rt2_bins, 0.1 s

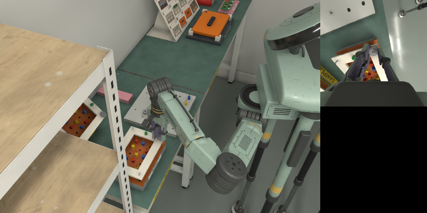R 574 42 80, 0 0 -100, -79 61 0, 22. Base. Camera 501 898 1094, 6 -71 -71, -100 -8 0

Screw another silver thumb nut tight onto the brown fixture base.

0 128 128 128 128 128 86 228 128 128 128
